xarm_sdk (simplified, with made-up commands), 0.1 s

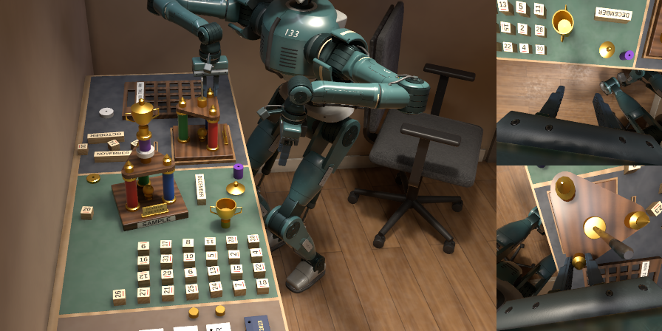R 323 -93 178, 0 0 -100, 88 -47 0, 24. L 391 337 205, 11 -9 -99, -65 -76 -1, 54. Base. Camera 1368 1315 1202, -52 -60 -60, -77 63 4
right.set_servo_cartesian([322.9, -92.5, 177.6, 180.0, 0.0, 62.2])
right.set_gripper_position(184)
left.set_servo_cartesian([391.0, 336.9, 205.5, -179.6, -8.2, -40.4])
left.set_gripper_position(418)
base.move(0.0, 0.0, 0.0)

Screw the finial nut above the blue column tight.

right.set_servo_cartesian([323.0, -92.6, 177.6, 180.0, 0.0, 59.7])
right.set_gripper_position(107)
left.set_servo_cartesian([391.0, 336.9, 205.7, -179.6, -8.2, -40.4])
base.move(0.0, 0.2, 0.0)
